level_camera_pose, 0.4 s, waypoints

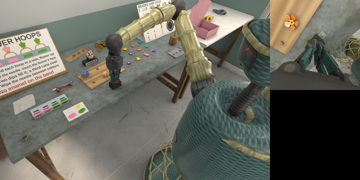R -73 636 696, 0 100 1, 93 0 -38, 8. Base. Camera 706, 5 72 69, 100 -7 0
R482659424500600501593500462008 B500500500

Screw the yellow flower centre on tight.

R482659424500600501591500459007 B500500501
